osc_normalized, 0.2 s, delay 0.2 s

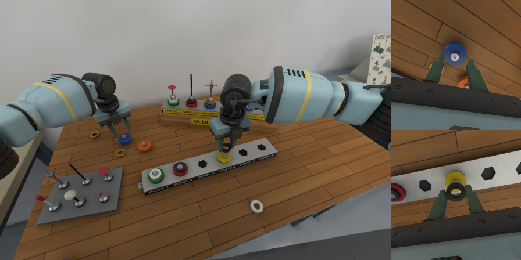R 492 -163 99, -1 -2 -100, 21 -98 1, 36. L 654 219 60, 0 -2 -100, 44 -90 2, 43. Base. Head -8 45. Camera 167 -12 519, 70 -10 -71, -14 -99 0

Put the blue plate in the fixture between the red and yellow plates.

[-0.001, -0.003, -0.083, 0.000, 0.000, 0.000, 1.00, 0.000, 0.006, -0.058, 0.000, 0.000, 0.000, 0.22, 0.000, 0.000, 0.000, 0.000, 0.000]
